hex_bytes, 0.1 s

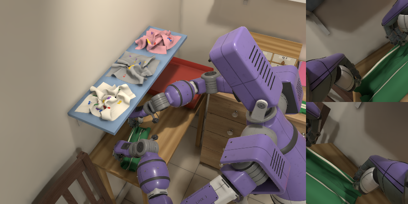R -137 1106 867, -14 99 2, -97 -14 20, 0, tips 15 43 122, 22 56 125, 4 53 124, -13 51 122. L -181 1099 691, -18 98 9, 87 20 -45, 0, tips 16 -46 122, 21 -57 125, 4 -54 124, -12 -51 122. Base. Camera 1168, -3 73 68, 100 4 0

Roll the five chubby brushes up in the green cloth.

8007FC7FD7F5803800FFF800800800800800800800800800800800800800800800800800800FFF800800800800800800800800800800800800800800800
